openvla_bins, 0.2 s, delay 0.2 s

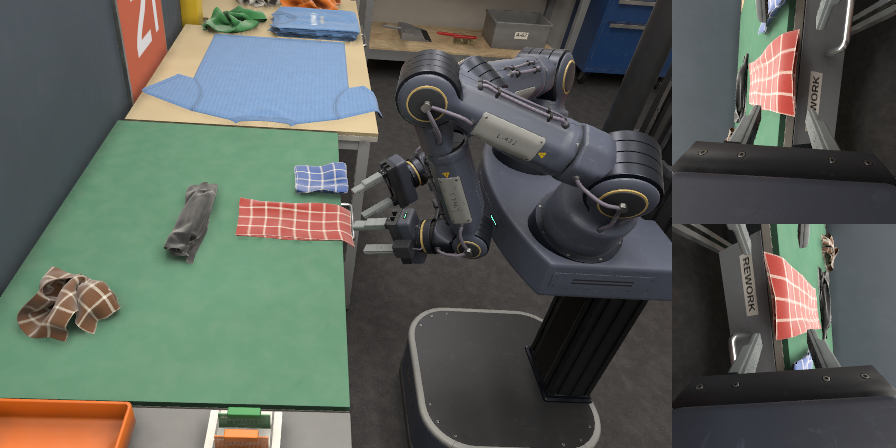R 60 -49 1189, -86 49 -10, -36 -74 -57, 58. L 60 28 1092, -87 3 50, 36 73 58, 58. Base. Camera 1443, 7 -79 -61

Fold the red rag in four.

128 128 128 128 128 128 135 128 128 128 128 128 128 133 128 128 128
